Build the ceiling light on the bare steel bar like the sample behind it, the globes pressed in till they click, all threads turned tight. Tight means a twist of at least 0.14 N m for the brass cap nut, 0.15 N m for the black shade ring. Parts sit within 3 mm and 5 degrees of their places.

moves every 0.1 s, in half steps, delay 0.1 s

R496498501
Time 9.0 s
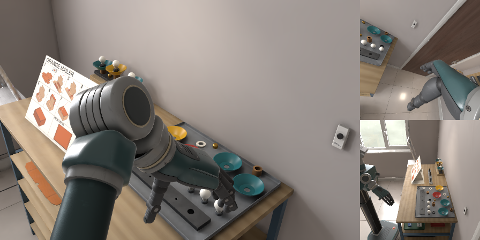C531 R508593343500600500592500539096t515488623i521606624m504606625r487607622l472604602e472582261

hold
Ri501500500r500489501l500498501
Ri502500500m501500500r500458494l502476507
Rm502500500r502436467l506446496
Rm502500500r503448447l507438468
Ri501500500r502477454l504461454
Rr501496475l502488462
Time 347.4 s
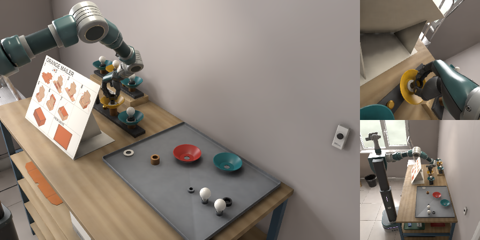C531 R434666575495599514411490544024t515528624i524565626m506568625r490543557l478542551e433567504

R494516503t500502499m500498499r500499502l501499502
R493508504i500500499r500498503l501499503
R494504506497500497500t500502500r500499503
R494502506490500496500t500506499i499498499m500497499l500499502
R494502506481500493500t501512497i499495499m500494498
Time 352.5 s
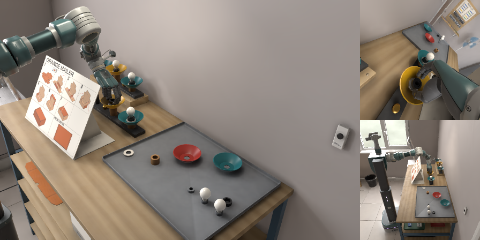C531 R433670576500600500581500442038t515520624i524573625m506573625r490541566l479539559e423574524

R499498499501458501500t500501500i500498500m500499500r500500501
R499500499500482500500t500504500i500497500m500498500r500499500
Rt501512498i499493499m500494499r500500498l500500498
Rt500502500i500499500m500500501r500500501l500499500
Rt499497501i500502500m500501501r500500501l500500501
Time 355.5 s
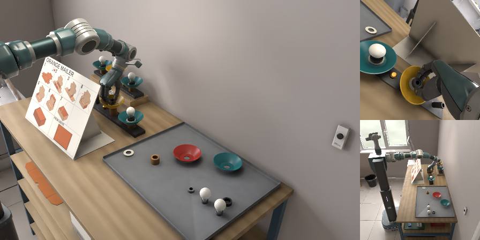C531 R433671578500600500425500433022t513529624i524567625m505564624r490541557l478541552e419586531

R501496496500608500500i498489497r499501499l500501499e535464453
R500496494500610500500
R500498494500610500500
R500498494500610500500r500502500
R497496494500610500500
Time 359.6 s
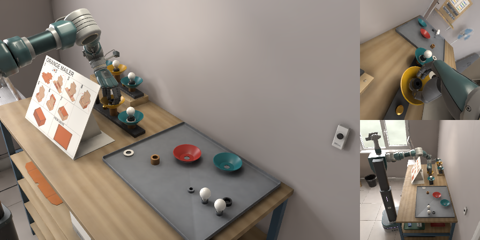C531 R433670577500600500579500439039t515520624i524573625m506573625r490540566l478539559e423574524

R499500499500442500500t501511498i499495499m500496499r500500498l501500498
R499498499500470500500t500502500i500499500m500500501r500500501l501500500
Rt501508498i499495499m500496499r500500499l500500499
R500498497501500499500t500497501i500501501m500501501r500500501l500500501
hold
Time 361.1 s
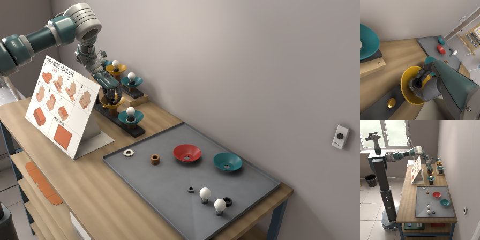C531 R433670577500600500588500452023t513527624i524565625m506565624r490540563l479539557e423574524

R501498499500608500500t505522493i498490497m500492497r500500497l501500498
R501498499499610499500t506522494l500500498
R501498499499610499500r500500497l500500498
R501498499500608500500i499489497l500500498
R501498499501608499500
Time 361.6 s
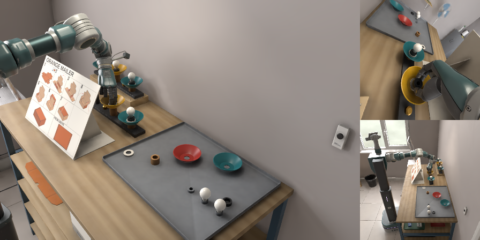C531 R433671577500600500521500402023t513527624i523565625m506565624r490540560l479540554e419583531

R503498497501610499500m499491497r500501498l500501498
R503498497500610500500e500522500
R501498499500610500500
R501498499500610500500t506520494r499501499l500501499
R503498497500610500500
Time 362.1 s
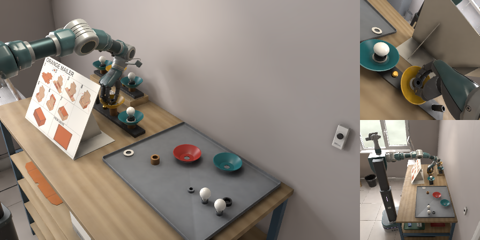C531 R433671577500600500431500428022t514528624i524566625m506565624r490541557l479541552e419587531

R501498496501610499500
R500498497501610499500i497486496r500502499e539448443
R501498496500610500500
R500498497500610500500
R500498497500610500500
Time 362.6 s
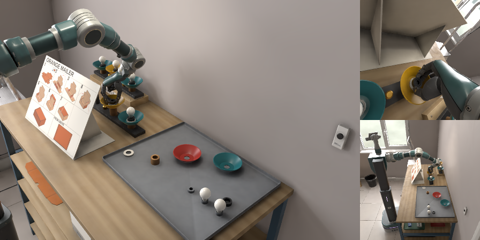C531 R433671577500600500402500518022t516528624i523567625m506564624r490543556l478542551e427574519

R500498497500606500500t501520494
R500498497500586500500
R500498497501560499500t500515496i499489497m500495498
R499498499501530499500t501505499i500496499m500498499
Rt501500500i500501500m500501500
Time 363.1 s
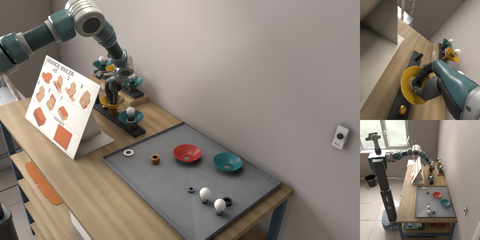C531 R434671577500600500446500584022t516528624i523566625m505564624r490543556l478541551e431562507

Rt501499500i499502500m500501500
R499498499500500500500t501499500i499502500m500502500
Rt500498500i500502500m500502500
Rt500494500i500505500m500506500r500499501l500499501
Rt499494500i500505500m500506501r500500503l500499504
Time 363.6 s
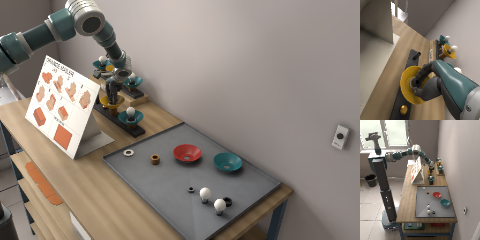C531 R434671577500600500450500586027t517526624i523570626m505566624r490543556l478541551e431561506

Ri500503500m501505501r500499504l500499503
Rt499498500m501503501r500497504l501499506
Rr500498506
Rl501499504
R497500500500496500500l500500502
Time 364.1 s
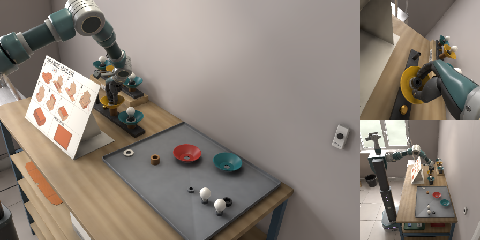C531 R434671577500600500449500586039t516520624i523574626m506573625r490540562l479540557e431561506

R497500500500480500500r500500502
R496498499500460500500l500500501e500526520
R497498500500432500500
R497500500500406500500r500500501
R497500500500396500500
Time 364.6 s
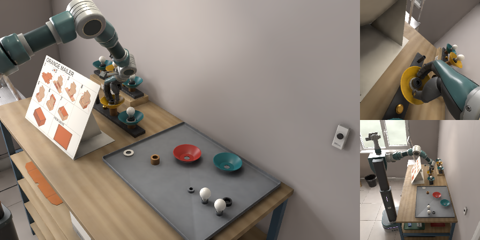C531 R434671577500600500421500561039t516520624i523574626m506573625r490540566l478539560e430568512

R496500499500394500500
R494498497500394500500
R496498496500394500500
R496498496500394500500
R494498497500394500500
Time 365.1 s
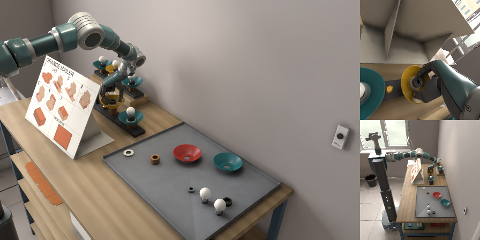C531 R434671577500600501402500479039t516520624i523574626m506573625r490540566l478539560e424580525

R494498494499394499500
R496500493499394499500
R497500494500394500500
R499498496500394500500
R499498496500394500500
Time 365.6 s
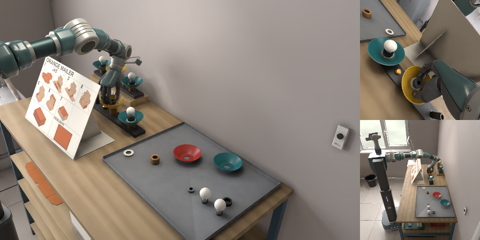C531 R434671577500600501462500407039t516520624i523574626m506573625r490540566l478539560e418586532

R499498496501392499500e511484491
R499498496501392499500
R500498497501394499500
R501498496499396499500
R500498497500398500500t499502500i500498500m500498500e516464471
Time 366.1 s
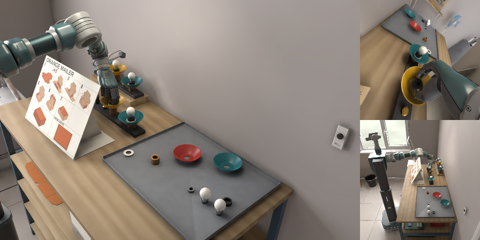C531 R434671577500600501556501417039t516520624i523574626m506573625r490540566l478539560e421579528

R499498499500418500500t500506499i500496499m500497499r500500499l500500499
R500498497501444499500t500502500i500498500m500498500r500501500l501500500
R500500497501472499500r500501500
R500500497500490500500r500500501
hold
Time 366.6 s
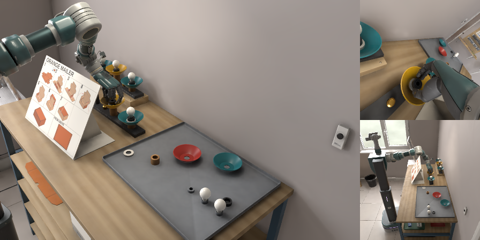C531 R434671577500600500594500467034t515522624i523571625m506571625r490541566l479539560e424571522

R499498499
hold
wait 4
R496500499t500505500i500494500m500495500
hold
Rt500505500i500494500m500494500
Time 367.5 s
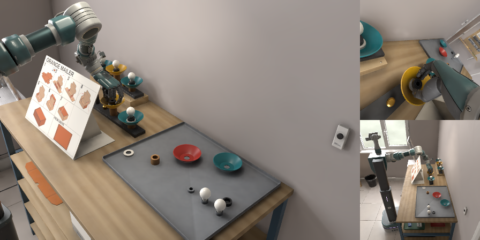C531 R433671577500600500595500467030t515524625i523569626m506569626r490540567l479539560e424571522

R499498499500504500500t500502499i500499499m500499499r500500499
R499498499500520500500t501509498i500496499m500497499r500500498l500500498
R499498499500540500500t501515496i499494498m500495497r500500497
R500498500501570499500t502517496i499493498m499494498r500500497l500500497
R500498500501594499500t502517495i499492497m499493497r500500497
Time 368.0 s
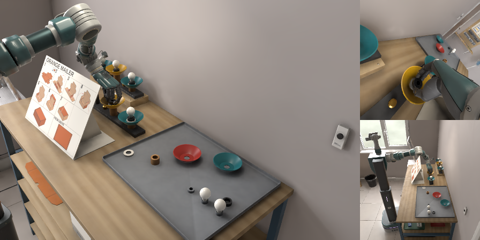C531 R433671577500600500589500454025t514526624i524566625m507566625r490540565l479539558e423573523

R499498499500606500500t503519494i499491497r500500497l501500497e484556531
R500498497500608500500t504520494i499490497m500491497r500500497
R500498497500608500500r500500497l501501498
R500498497500608500500r500500497l500500498
R499498499500608500500l500500498
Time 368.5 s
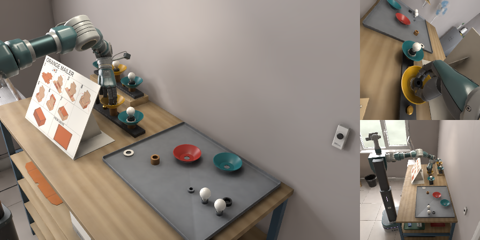C531 R433671577500600500517500401023t514528624i524566625m506565625r490540560l479540555e419584531

R499498499500608500500r500501497l500500498
R500498497500608500500
R500498497500606500500
R499498499501606499500i498489497r499501499l500501499e519484477
R499496499501608499500
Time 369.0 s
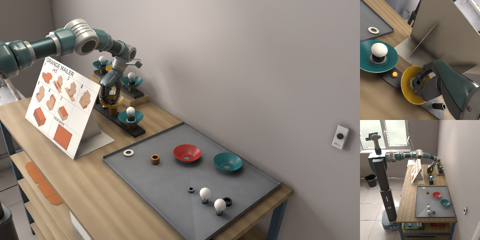C531 R433671577500600499421500438023t515528624i524566625m506565625r491541557l479540552e420585530

R499498499501608501500
R499498499501608501500r500502499l500501499e537454444
R497496497500608500500
R497496497500608500500
R497498500501608499500
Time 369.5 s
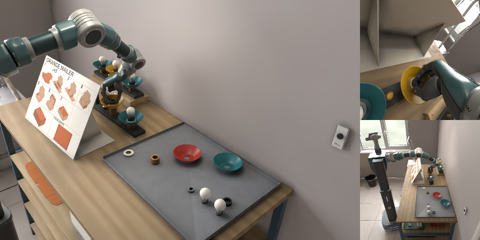C531 R434671577500600500405500531023t516528624i524566625m506565625r490543556l478542551e429571515

R497496500501604499500
R497496500501582499500
R497498500500558500500t501515496i499491498m500495498
R497498500500530500500t500505499i500497499m500498499
Rt500499500i500501500m500501500
